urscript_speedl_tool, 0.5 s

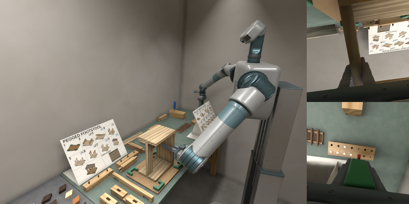R 540 679 1861, -1 100 0, 60 0 80, 42. L 85 674 1100, -80 -1 60, -60 0 -80, 18. Base. Camera 823, 0 31 95, 100 -1 0

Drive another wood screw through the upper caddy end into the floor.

speedl(in_tool([-0.001, -0.001, -0.034, 0.00, 0.00, 0.00]), a=5) # right
rq_move(192) # right
speedl(in_tool([0.000, 0.000, 0.000, 0.00, 0.00, 0.00]), a=5) # left
rq_move(255) # left
set_base([0.000, 0.000, 0.000])
